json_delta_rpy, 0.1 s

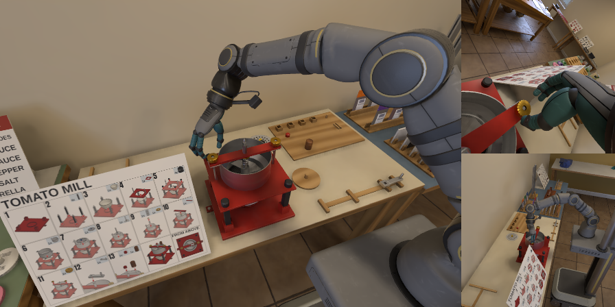R 463 314 1036, -1 0 -100, -37 93 1, 40, tips 13 13 105, 18 66 105, 4 66 105. Base. Camera 41 370 1409, 71 -18 -68, -30 -95 -6

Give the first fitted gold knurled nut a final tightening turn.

{"arm": {"position": {"x": -2.0, "y": 0.1, "z": -6.5}, "grip": 0.48, "thumb": {"thumb_x": 0.3, "thumb_y": 1.2, "thumb_z": 0.2}}}
